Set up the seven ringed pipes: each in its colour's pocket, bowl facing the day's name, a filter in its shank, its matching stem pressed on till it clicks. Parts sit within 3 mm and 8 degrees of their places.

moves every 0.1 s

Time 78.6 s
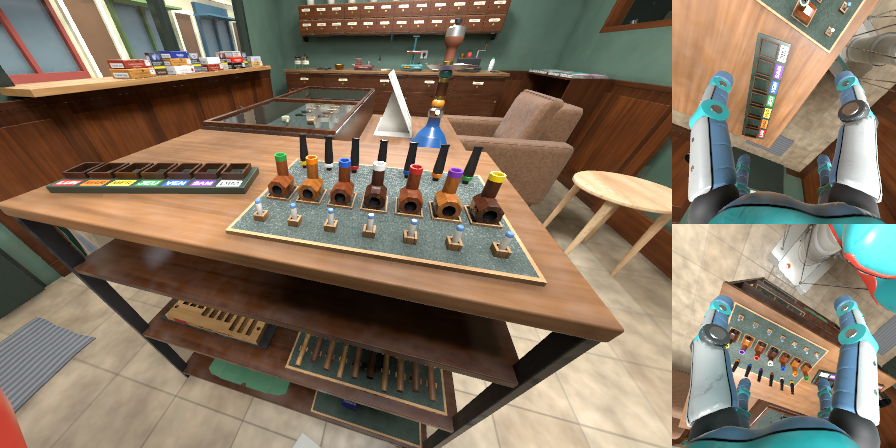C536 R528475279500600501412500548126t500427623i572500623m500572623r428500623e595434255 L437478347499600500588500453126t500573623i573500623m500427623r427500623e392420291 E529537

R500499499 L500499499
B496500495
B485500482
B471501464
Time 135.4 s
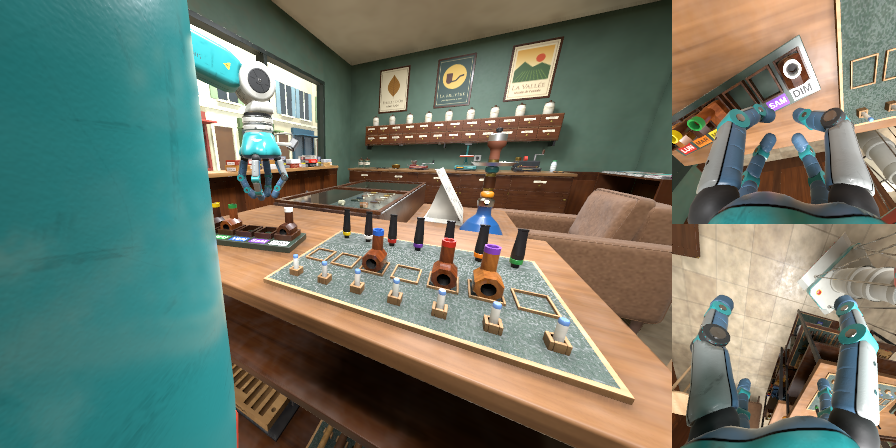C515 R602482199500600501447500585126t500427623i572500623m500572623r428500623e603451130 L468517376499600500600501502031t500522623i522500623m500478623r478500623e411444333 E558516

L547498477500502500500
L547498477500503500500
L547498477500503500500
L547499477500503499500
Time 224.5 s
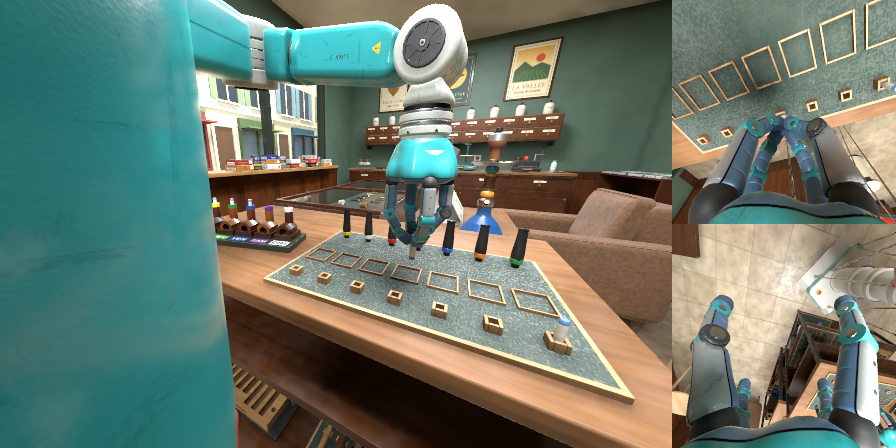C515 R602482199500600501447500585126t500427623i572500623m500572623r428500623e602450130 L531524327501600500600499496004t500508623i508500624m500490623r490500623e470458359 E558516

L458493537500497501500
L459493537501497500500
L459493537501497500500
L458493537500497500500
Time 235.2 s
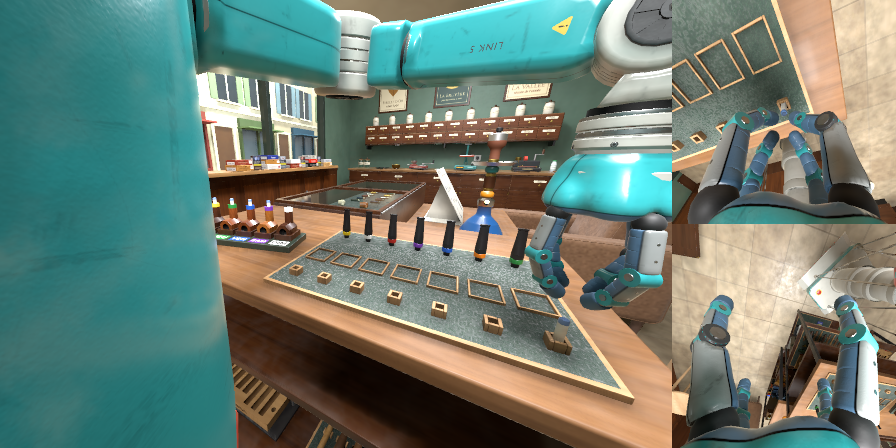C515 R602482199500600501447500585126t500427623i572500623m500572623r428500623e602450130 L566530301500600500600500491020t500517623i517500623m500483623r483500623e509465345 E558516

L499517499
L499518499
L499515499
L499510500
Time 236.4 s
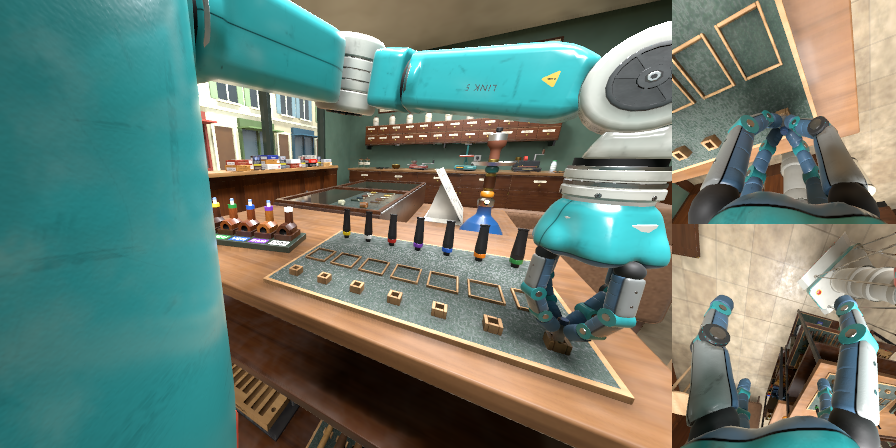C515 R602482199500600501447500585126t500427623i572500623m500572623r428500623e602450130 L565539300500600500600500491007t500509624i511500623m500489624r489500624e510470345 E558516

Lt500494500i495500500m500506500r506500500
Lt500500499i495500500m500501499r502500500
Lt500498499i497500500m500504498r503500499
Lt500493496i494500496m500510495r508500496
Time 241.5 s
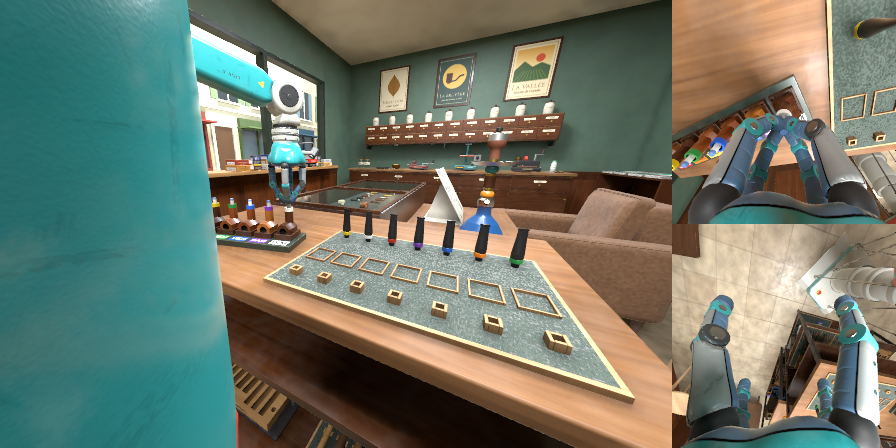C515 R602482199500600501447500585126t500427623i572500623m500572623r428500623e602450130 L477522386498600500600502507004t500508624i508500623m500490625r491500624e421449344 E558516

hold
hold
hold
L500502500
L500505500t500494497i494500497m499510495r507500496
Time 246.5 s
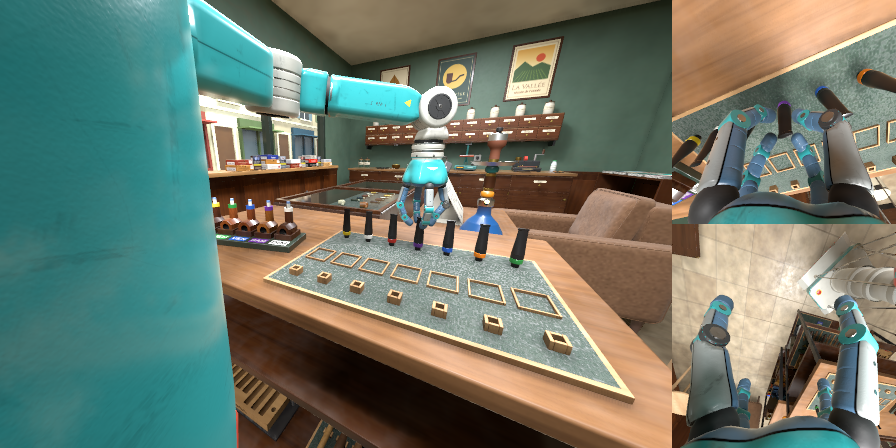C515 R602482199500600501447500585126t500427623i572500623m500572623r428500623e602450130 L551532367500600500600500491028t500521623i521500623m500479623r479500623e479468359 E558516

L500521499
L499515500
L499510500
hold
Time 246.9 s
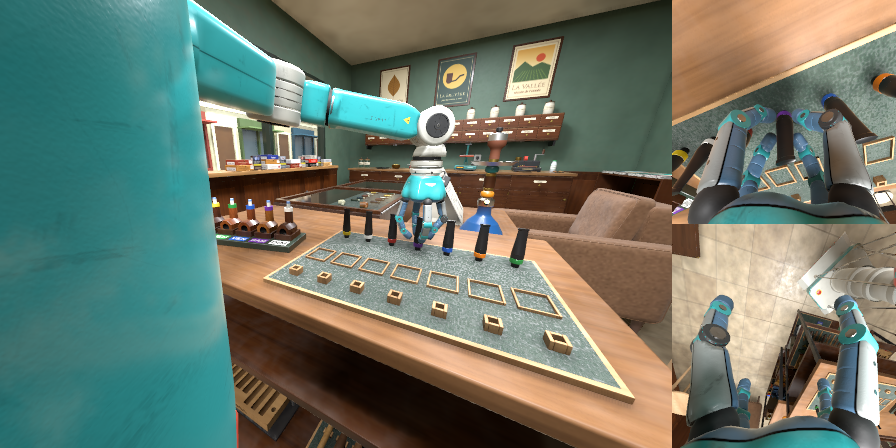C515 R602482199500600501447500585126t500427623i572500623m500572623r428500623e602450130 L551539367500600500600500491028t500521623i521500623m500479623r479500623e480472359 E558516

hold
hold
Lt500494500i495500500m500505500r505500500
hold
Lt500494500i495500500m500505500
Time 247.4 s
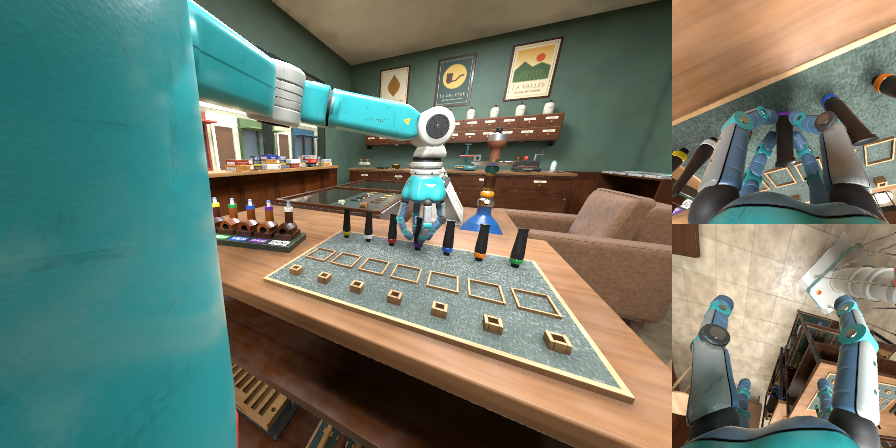C515 R602482199500600501447500585126t500427623i572500623m500572623r428500623e602450130 L551539367500600500600500491020t500516624i518500623m500483623r482500623e480472359 E558516

Lt500494500i494500500m500505500r505500500
Lt500494500i494500500m500505500r505500500
Lt500499499i494500499m500501499r505500500
Lt500497498i497500498m500504498r502500499
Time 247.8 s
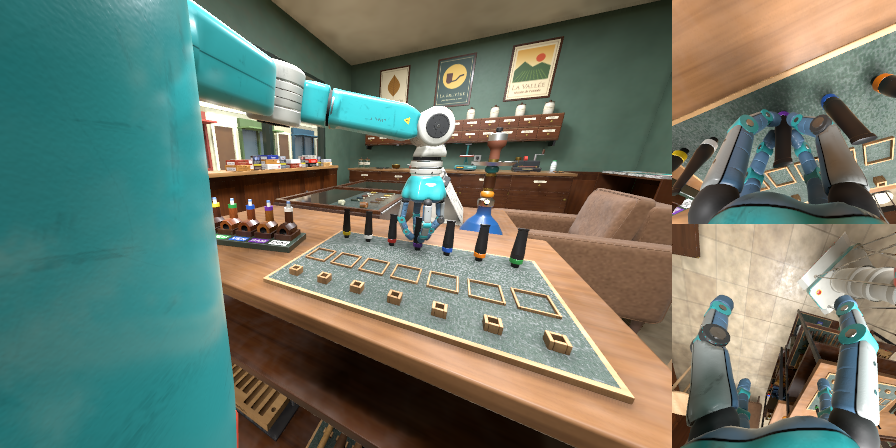C515 R602482199500600501447500585126t500427623i572500623m500572623r428500623e602450130 L551539367500600500600500491017t500514624i514500624m500484624r485500624e480472359 E558516

L499500500t500493496i492500496m500510495r508500496
Lt500488495i487500493m500515493r513500493
Lt500487494i485500492m500517492r516500492
L499493500r515500492
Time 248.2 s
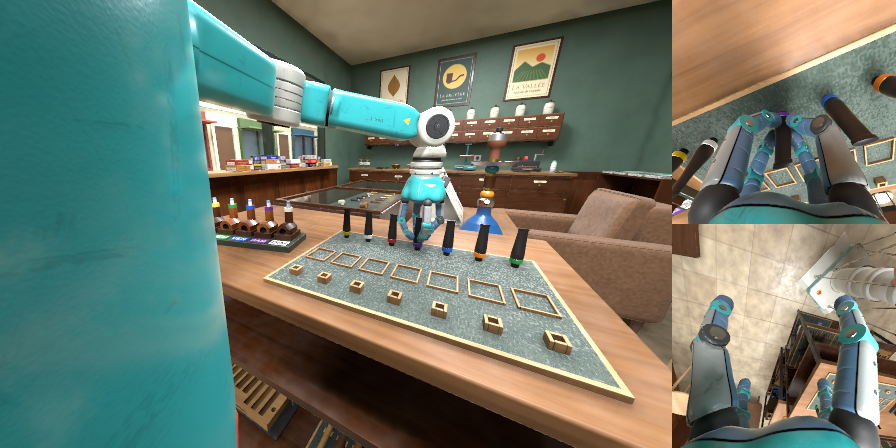C515 R602482199500600501447500585126t500427623i572500623m500572623r428500623e602450130 L551539367500600500600500491014t500512624i513500623m500485623r486500623e480472359 E558516

L499483500
L499470499500499500500
L498459499500498500500
L494452501500498500500
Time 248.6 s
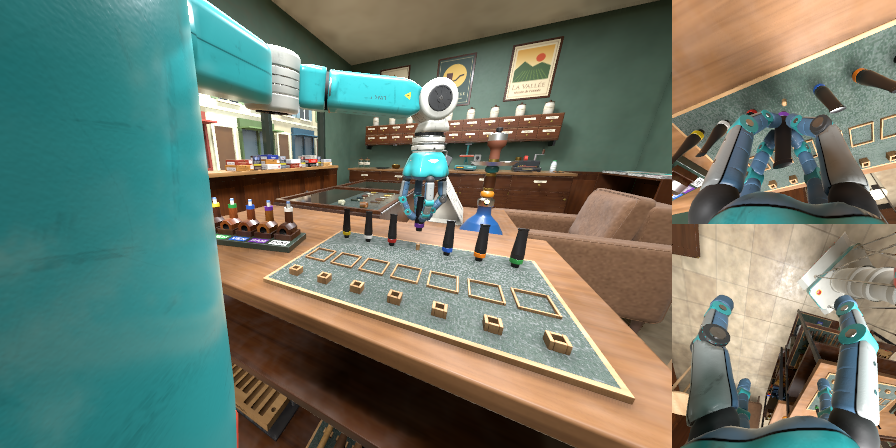C515 R602482199500600501447500585126t500427623i572500623m500572623r428500623e602450130 L550525367500600500600500493014t500512624i513500623m500485623r486500623e479467359 E558516

L486451503500497500500
L474455506500497500500
L462464509500497500500
L454475511500497500500e458483499
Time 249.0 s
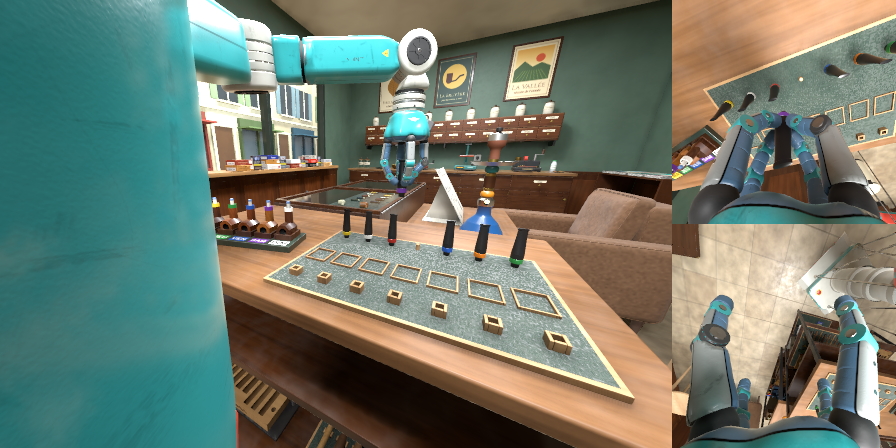C515 R602482199500600501447500585126t500427623i572500623m500572623r428500623e602450130 L538508370501600500600499497014t500512624i513500623m500485623r486500623e468459359 E558516

L450487512500497501500
L448494512500497501500
L447498513500497500500
L446498514500496500500
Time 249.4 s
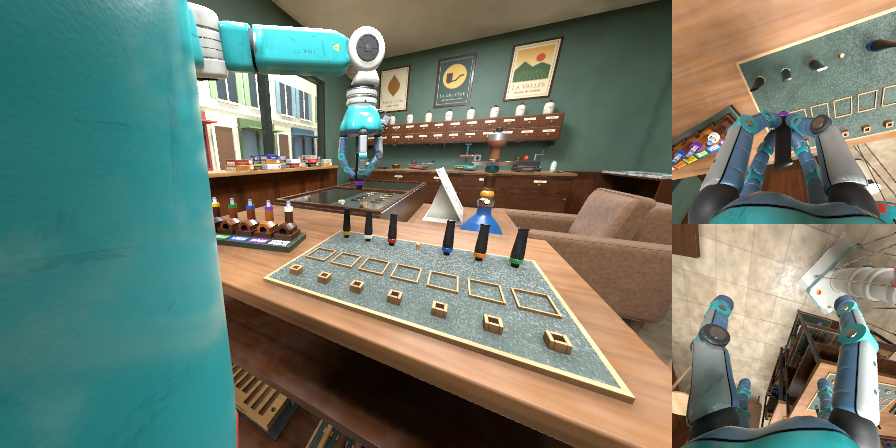C515 R602482199500600501447500585126t500427623i572500623m500572623r428500623e602450130 L516506376500600501600500502014t500512624i513500623m500485623r486500623e448454357 E558516

L446498513499496500500
L447498513499497500500
L447499513500497500500
L447499513500497500500
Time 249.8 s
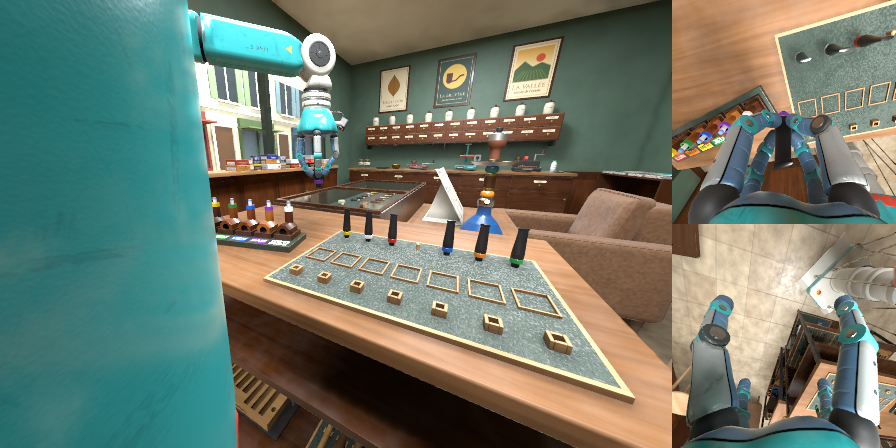C515 R602482199500600501447500585126t500427623i572500623m500572623r428500623e602450130 L493506382500600500600500507014t500512624i513500623m500485623r486500623e430451350 E558516

L447498513500497500500
L447499513500497501500
L448501514500497501500
L455504512500497500500
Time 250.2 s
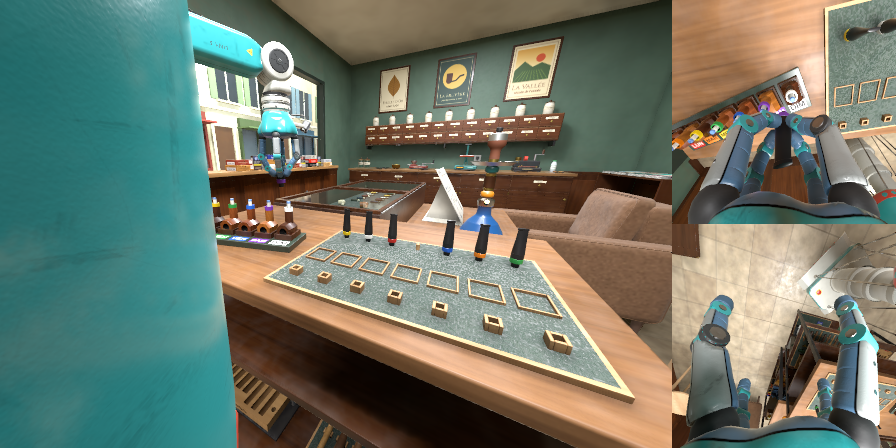C515 R602482199500600501447500585126t500427623i572500623m500572623r428500623e602450130 L470506387500600500599500512014t500512624i513500623m500485623r486500623e418447340 E558516

L466506508
L480505504500499500500
L492503502
hold
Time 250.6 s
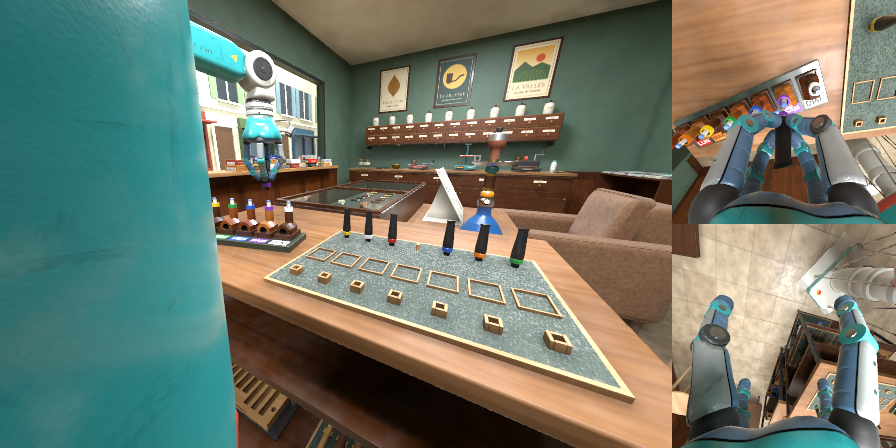C515 R602482199500600501447500585126t500427623i572500623m500572623r428500623e602450130 L463509389500600500599500513014t500512624i513500623m500485623r486500623e414446336 E558516

hold
L500498499
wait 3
L501499500
hold
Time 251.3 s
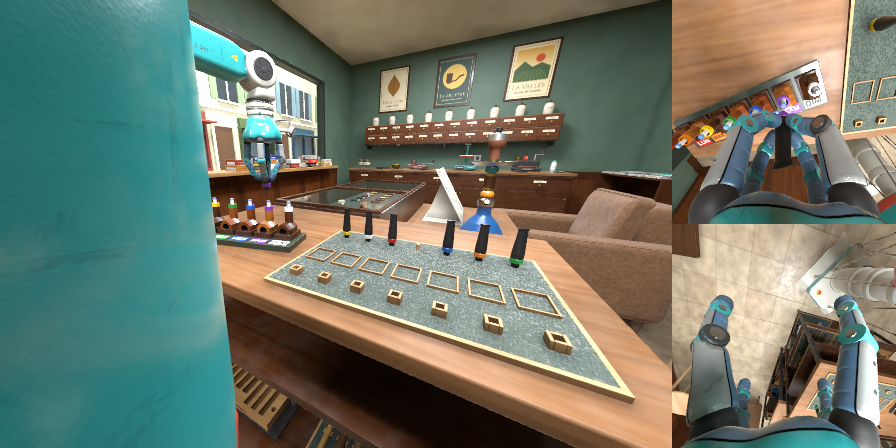C515 R602482199500600501447500585126t500427623i572500623m500572623r428500623e602450130 L463509389500600500599500513014t500512624i513500623m500485623r486500623e414446337 E558516

hold
L499498499
L499499499
L500504500500502501500
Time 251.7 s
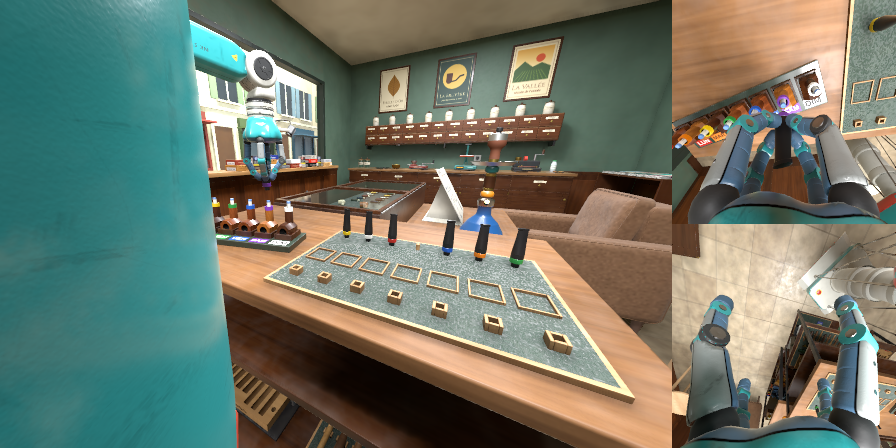C515 R602482199500600501447500585126t500427623i572500623m500572623r428500623e602450130 L463509389500600500599500513014t500512624i513500623m500485623r486500623e414446337 E558516

L500509500500504501500
L500511500500504501500
L500510500
L499510500
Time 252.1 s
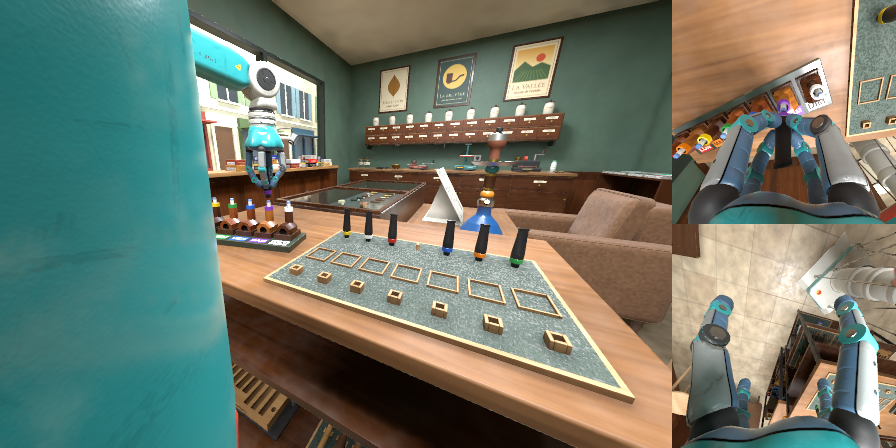C515 R602482199500600501447500585126t500427623i572500623m500572623r428500623e602450130 L464514389498600500600502508014t500512624i513500623m500485623r486500623e415446338 E558516

L499509500
L500505500
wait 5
L499499500
hold
hold
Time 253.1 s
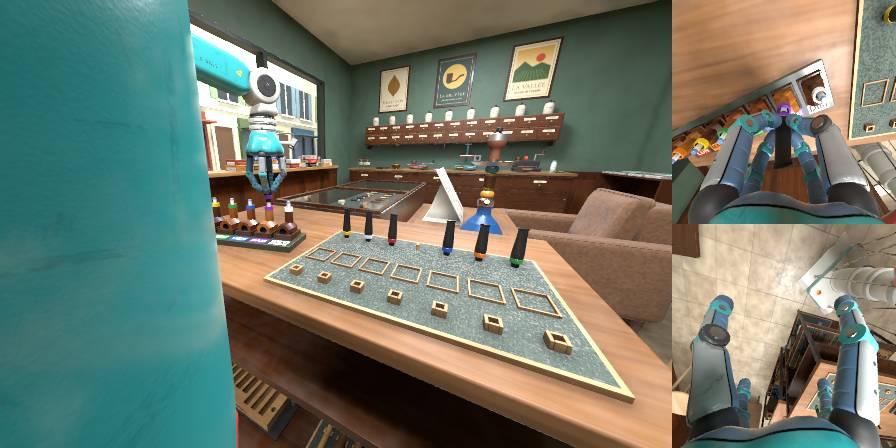C515 R602482199500600501447500585126t500427623i572500623m500572623r428500623e602450130 L463516389498600500600502508014t500512624i513500623m500485623r486500623e415446338 E558516

hold
L499503500
L499507500
L500508500
L500508500
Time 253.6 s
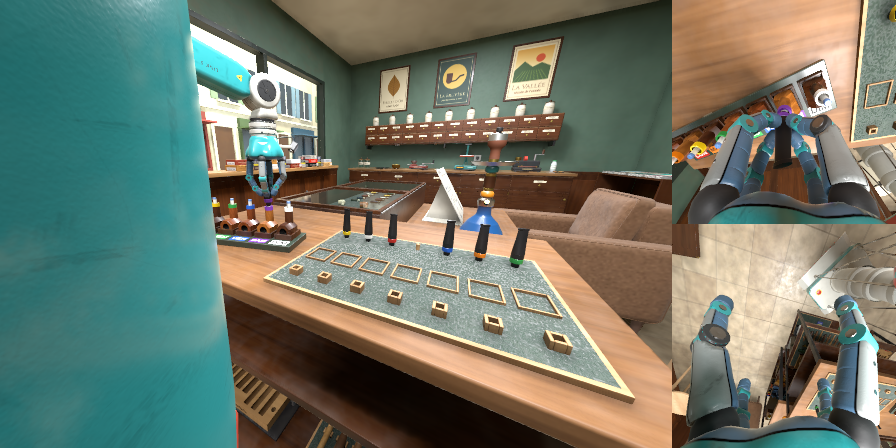C515 R602482199500600501447500585126t500427623i572500623m500572623r428500623e602450130 L463519389498600500600502508014t500512624i513500623m500485623r486500623e416447339 E558516

L500509499
L499509499
L499508500
L499510500500500500500
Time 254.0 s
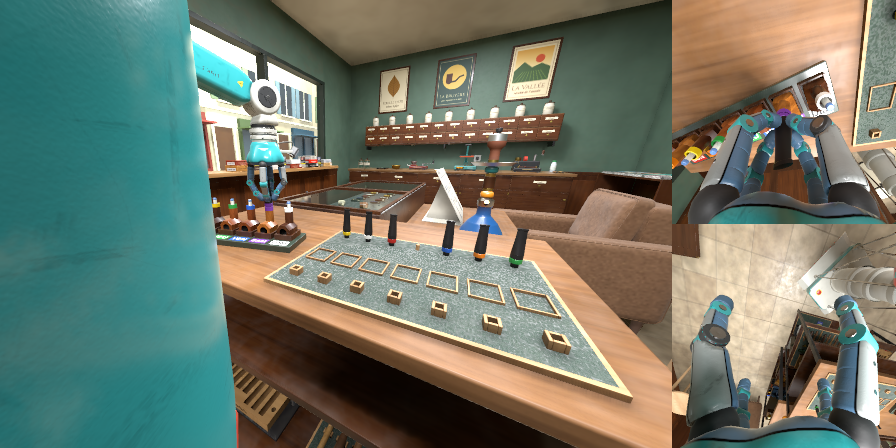C515 R602482199500600501447499585126t500427623i572500623m500572623r428500623e602450130 L463521390499600500600501508014t500512624i513500623m500485623r486500623e416447339 E558516

hold
hold
L499505500e499504501
L499500500
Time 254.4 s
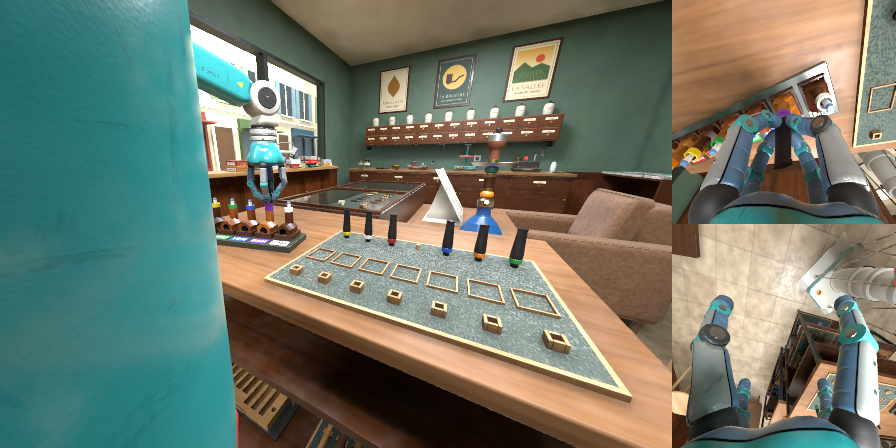C515 R602482199500600501447499585126t500427623i572500623m500572623r428500623e602450130 L463521390499600501600501508014t500512624i513500623m500485623r486500622e416447339 E558516

L499496500
L499492499
L500492499
hold
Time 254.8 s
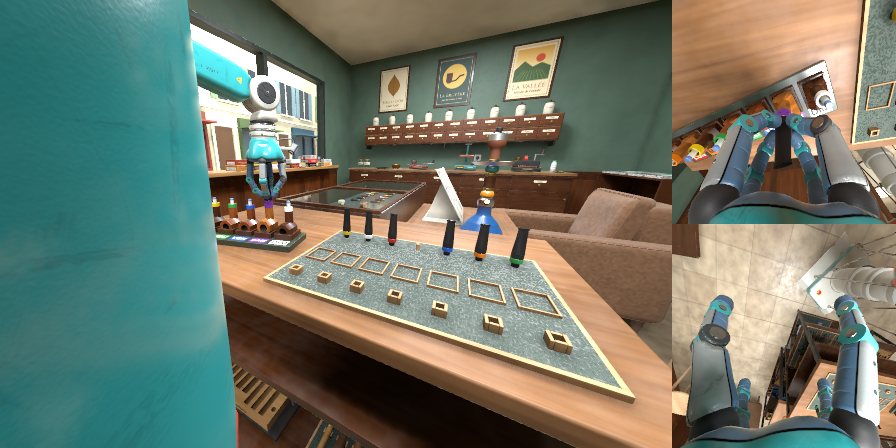C515 R602482199500600501447500585126t500427623i572500623m500572623r428500623e602450130 L463519389499600500600501508014t500512624i513500623m500485623r486500623e415447339 E558516

L499498500
hold
hold
L500501499
L500504500t500491495i489500494m500513493r511500494
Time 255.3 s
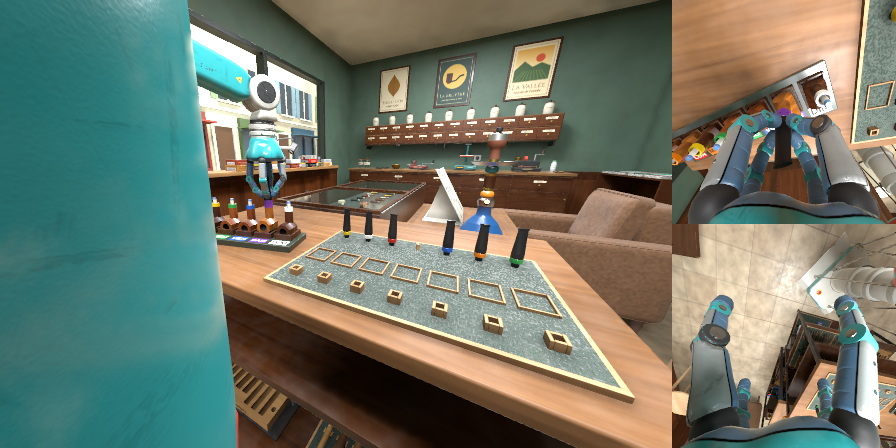C515 R602482199500600501447500585126t500427623i572500623m500572623r428500623e602450130 L463519389499600500600501508014t500512624i513500623m500485623r486500623e415447339 E558516

L500504500t500497498i496500498m500504498r504500498
Lt500501500i501500500m500499500r499500500
Lt500502500i502500500m500498500r498500500
Lt500503500i503500500m500497500r497500500
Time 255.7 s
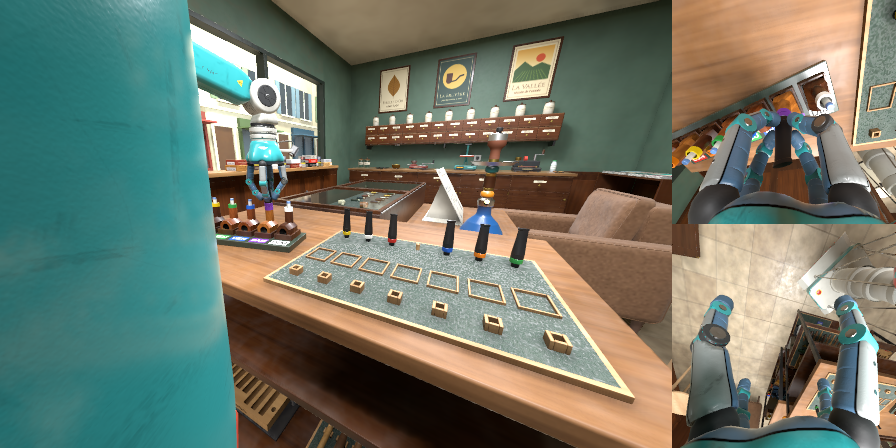C515 R602482199500600501447500585126t500427623i572500623m500572623r428500623e602450130 L463521389499600500600501508018t500515624i515500623m500483624r484500623e416447339 E558516

Lt500504500i504500500m500496500r496500500
Lt500506500i505500500m500496500r495500500
Lt500504500m500498500r498500500
Lt500502499i502500500
Lm500501499
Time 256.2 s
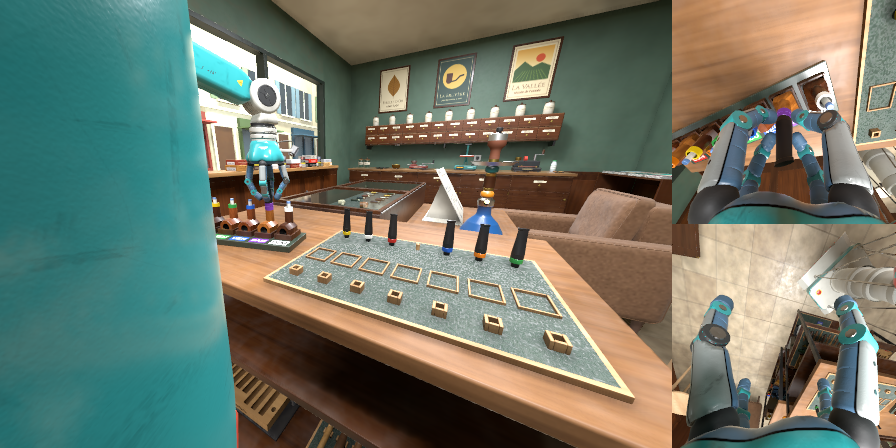C515 R602482199500600501447500585126t500427623i572500623m500572623r428500623e602450130 L463521389499600500600501508027t500520624i520500623m500479624r480500623e416447339 E558516

L499497500
L499489500
L500478499
L500467499
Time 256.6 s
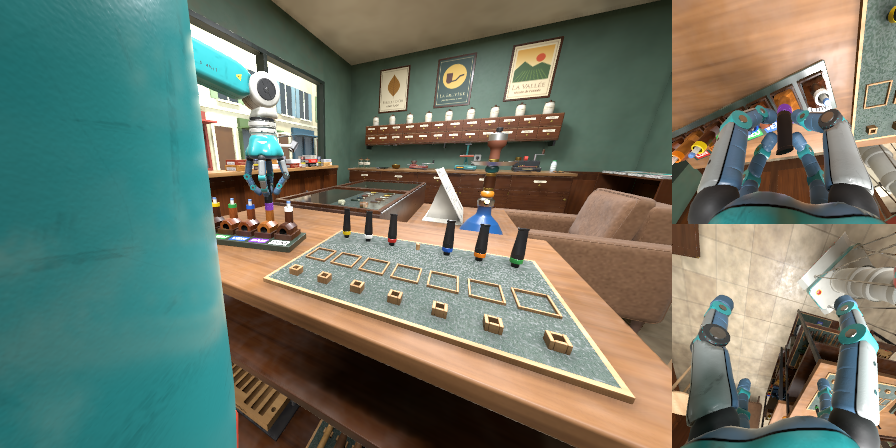C515 R602482199500600501447500585126t500427623i572500623m500572623r428500623e602450130 L463516389499600500600501508026t500520623i520500623m500481623r480500623e415447338 E558516

L502462499t500501500i502500500m500498500r498500500
L514468495500501500500
L529479490t500501500
L543491486500502500500
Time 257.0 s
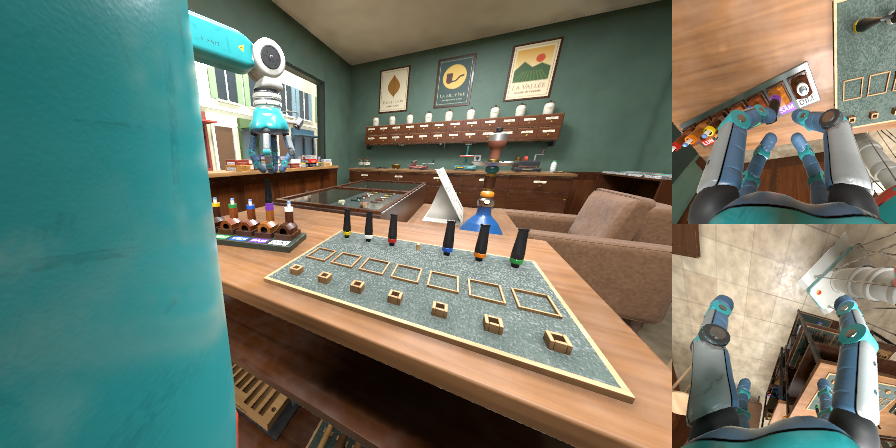C515 R602482199500600501447500585126t500427623i572500623m500572623r428500623e603450130 L470503387499600500600501508028t500521623i521500623m500479623r479500623e416447339 E558516

L550500484500502500500
L552505483499502500500
L551507483500502500500
L551508483500503500500
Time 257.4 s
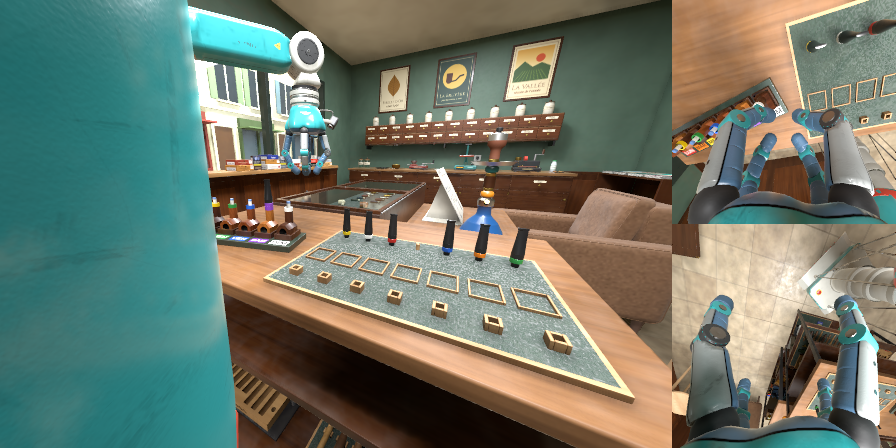C515 R602482199500600501447500585126t500427623i572500623m500572623r428500623e602450130 L492505380498600500600501504029t500521623i521500623m500479623r479500623e427450348 E558516

L552508483500503499500
L551508484500502499500e540508518
L551507483500502499500
L551507483500502500500
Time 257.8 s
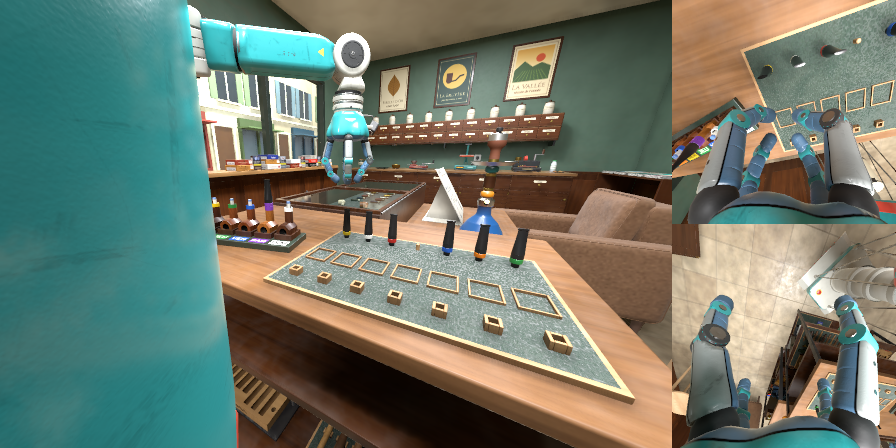C515 R602482199500600501447500585126t500427623i572500623m500572623r428500623e602450130 L514509373499600500600501501029t500521623i521500623m500479623r479500623e444454356 E558516

L551508483500502500500
L551508483500502499500
L551507483500502499500
L551507483500503499500
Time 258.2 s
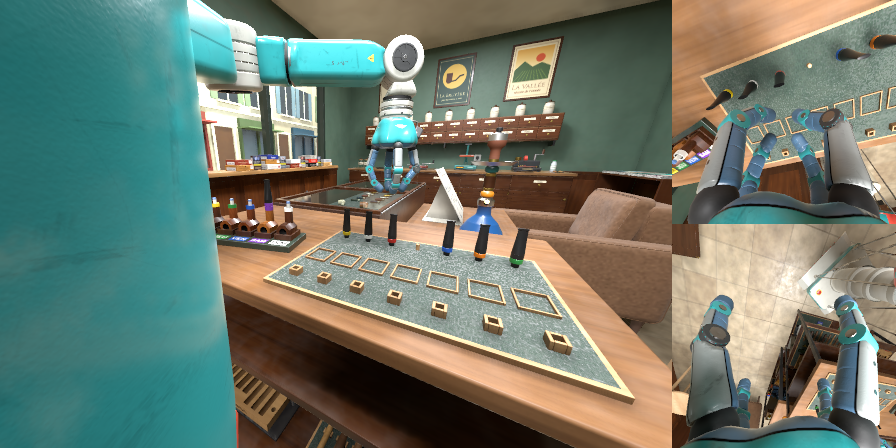C515 R602482199500600501447500585126t500427623i572500623m500572623r428500623e602450130 L537513366499600500600501498029t500521623i521500623m500479623r479500623e465459360 E558516

L551508483
L551508483501502500500
L551508483501502500500
L551509483500503499500
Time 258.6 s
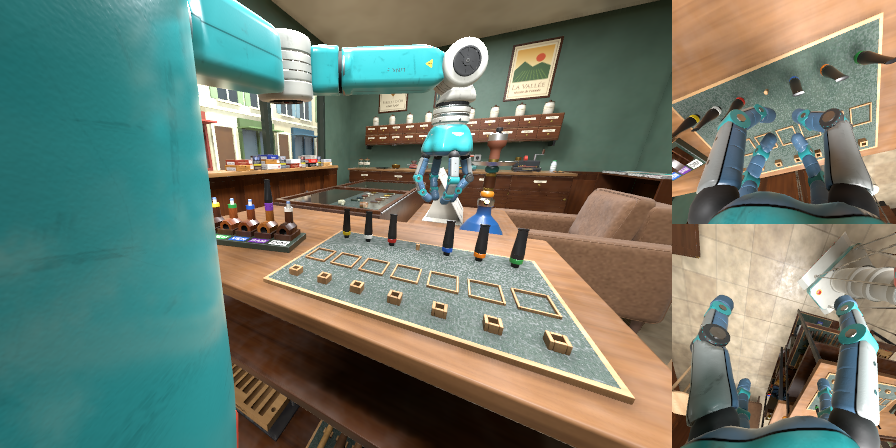C515 R602482199500600501447500585126t500427623i572500623m500572623r428500623e602450130 L559517359499600500600501494029t500521623i521500623m500479623r479500623e487464357 E558516

L548510484
L537511488500502499500
L524510492
L511506496
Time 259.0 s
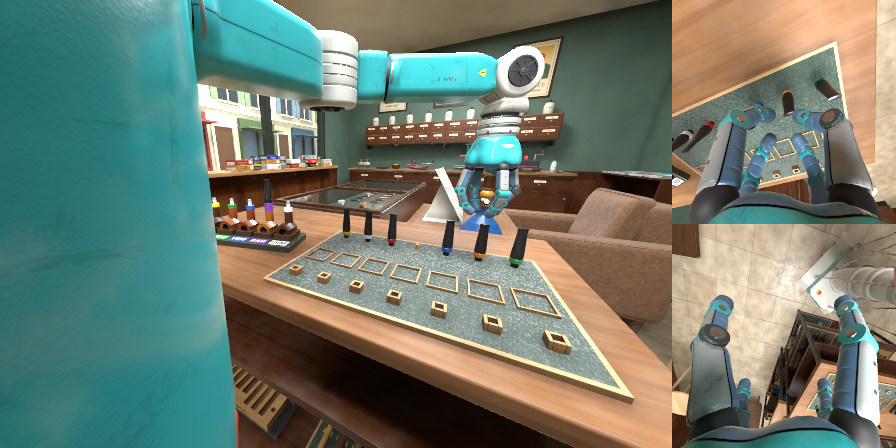C515 R602482199500600501447500585126t500427623i572500623m500572623r428500623e602450130 L576522354500600500600500491029t500521623i521500623m500479623r479500623e503468350 E558516

hold
hold
hold
hold
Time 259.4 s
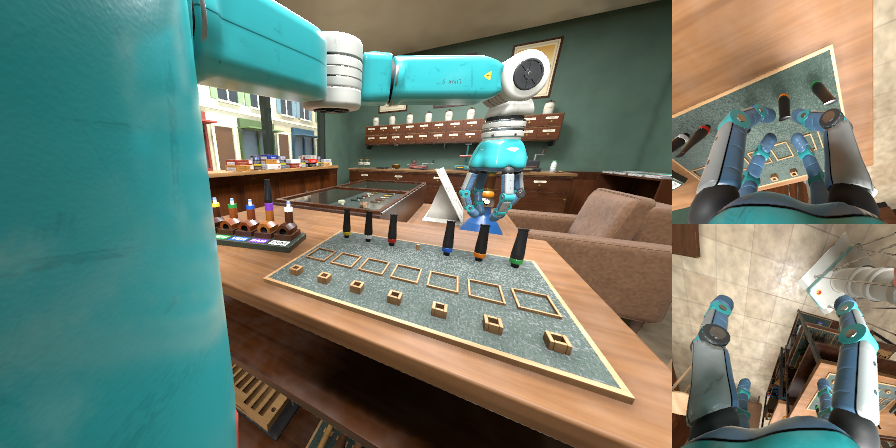C515 R602482199500600501447500585126t500427623i572500623m500572623r428500623e602450130 L577523354500600500600500491029t500521623i521500623m500479623r479500623e504468349 E558516

L500505499
L500512499
L499519500
L499523500
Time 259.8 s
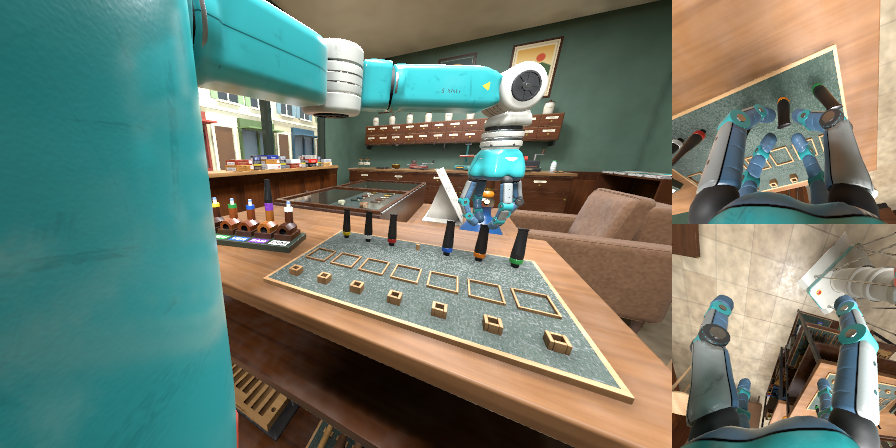C515 R602482199500600501447500585126t500427623i572500623m500572623r428500623e602450130 L577528354500600500600500491029t500521623i521500623m500479623r479500623e504471349 E558516

L500524500
L499521499
L499515499
L499510500
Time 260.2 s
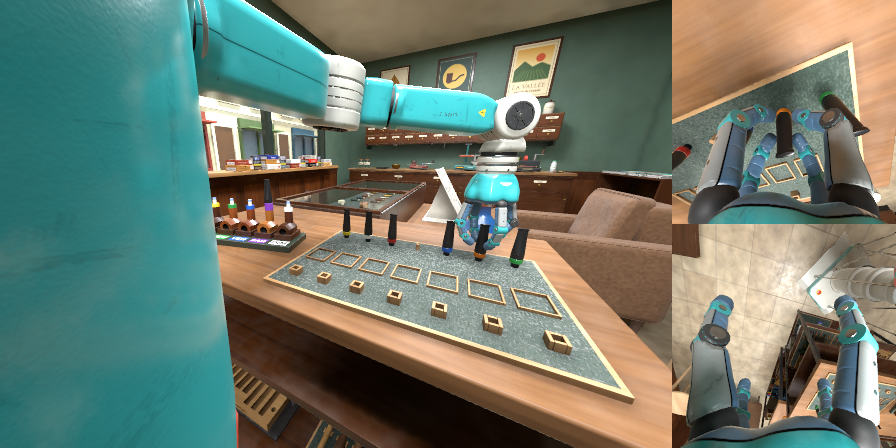C515 R602482199500600501447500585126t500427623i572500623m500572623r428500623e602450130 L577538354500600500600500491029t500521623i521500623m500479623r479500623e504475349 E558516

hold
hold
L500498499t500496500i495500500m500503500r504500500
Lt500495500m500504500r505500500
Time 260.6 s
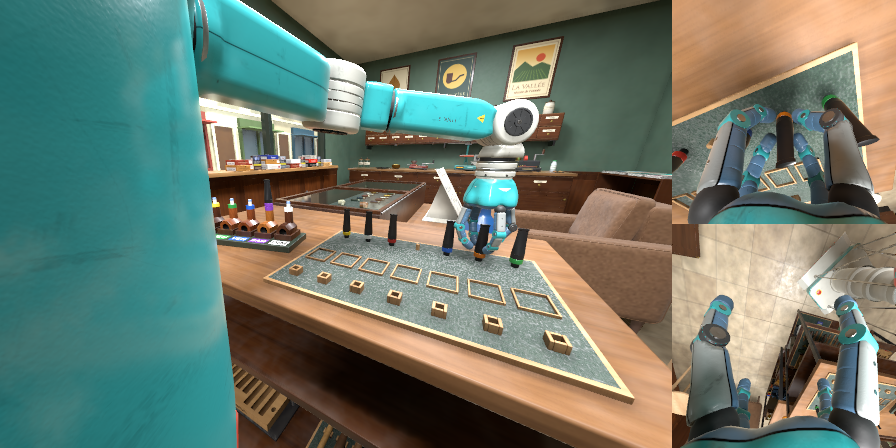C515 R602482199500600501447500585126t500427623i572500623m500572623r428500623e602450130 L577539354500600500600500491028t500520623i521500623m500479623r479500623e505476349 E558516

Li494500500
Lt500495500i494500499m500504500r505500500
Lt500495500i494500500m500504500r505500500
Lt500495500i495500500m500504500r505500500
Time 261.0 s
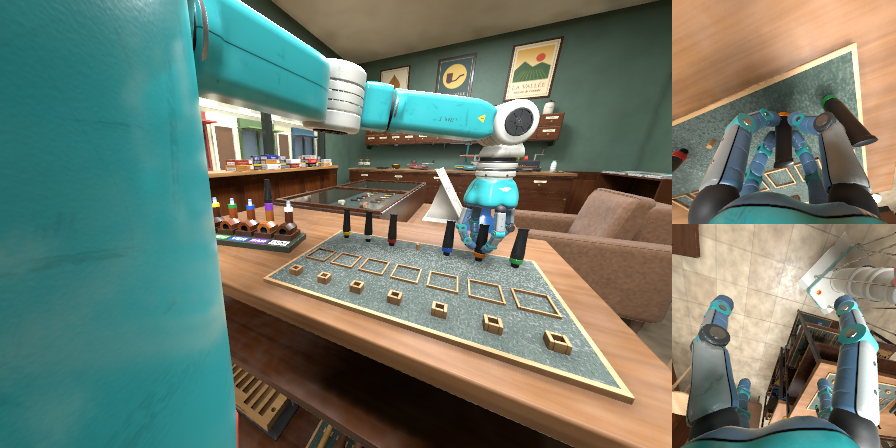C515 R602482199500600501447500585126t500427623i572500623m500572623r428500623e602450130 L577539354500600500600500491018t500514623i514500623m500483623r484500623e505476349 E558516

Lt500499500i499500500m500501500r501500500
Lt500496497i493500496m500506497r507500496
Lt500492495i488500493m500512494r512500493
Lt500490494i485500491m500515492r516500491
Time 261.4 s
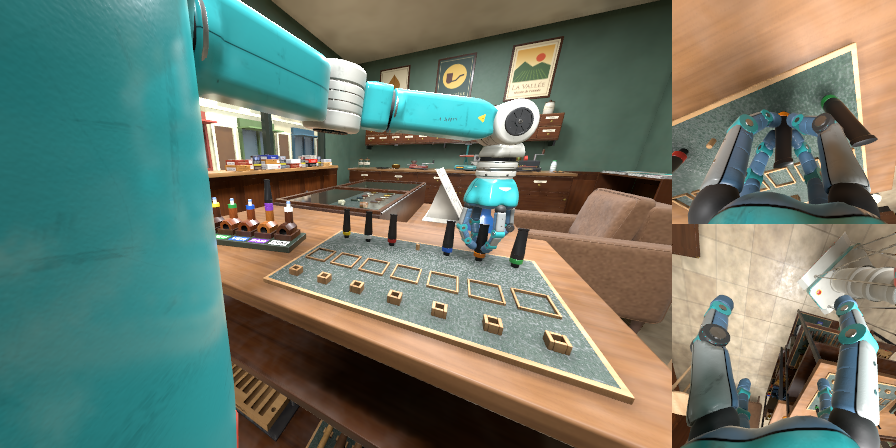C515 R602482199500600501447500585126t500427623i572500623m500572623r428500623e602450130 L577539354500600500600500491015t500513623i513500623m500485623r485500623e505476349 E558516

L499497500r515500492
L499488499
L499476499m500513493e498486501
L498464500e499478501
